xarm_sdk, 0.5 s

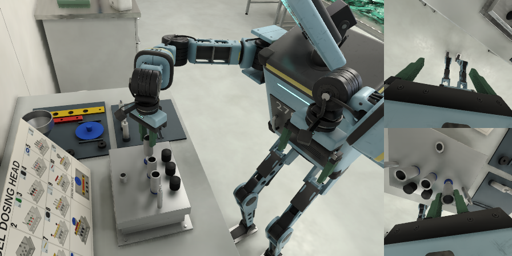R 581 -197 987, 0 1 -100, 28 -96 -1, 29. L 362 175 1122, -1 0 -100, 0 -100 0, 110. Base. Camera 882 387 1612, -48 -59 -65, -82 57 8
right.set_servo_cartesian([580.9, -197.0, 987.5, -179.5, -0.4, 16.1])
right.set_gripper_position(223)
left.set_servo_cartesian([361.6, 175.4, 1122.1, -179.9, 0.5, 0.1])
left.set_gripper_position(850)
base.move(0.0, 0.0, 0.0)

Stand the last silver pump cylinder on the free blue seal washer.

right.set_servo_cartesian([581.0, -197.5, 969.4, -179.5, -0.6, 16.2])
right.set_gripper_position(155)
left.set_servo_cartesian([361.3, 175.5, 1122.1, -179.9, 0.5, 0.1])
